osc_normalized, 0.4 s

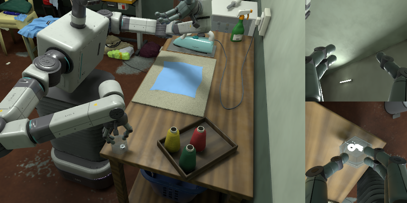R 453 -351 67, 0 0 -100, -86 -51 0, 29, tips 0 -23 145, 12 22 146, -12 23 146. L 581 -114 519, -35 -90 27, 66 -3 75, 79, tips 0 49 145, 12 -48 147, -12 -47 147. Camera 769 -865 800, -23 70 -67, 95 31 0

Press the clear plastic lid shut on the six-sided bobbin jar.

[-0.006, 0.004, -0.096, 0.000, 0.000, 0.000, 0.42, 0.000, -0.010, -0.001, 0.000, 0.010, -0.002, 0.000, 0.008, 0.000, -0.005, 0.006, 0.003, 0.000, 0.000, 0.000, -0.26, 0.000, 0.000, 0.000, 0.000, 0.000, 0.000, 0.000, 0.000, 0.000]
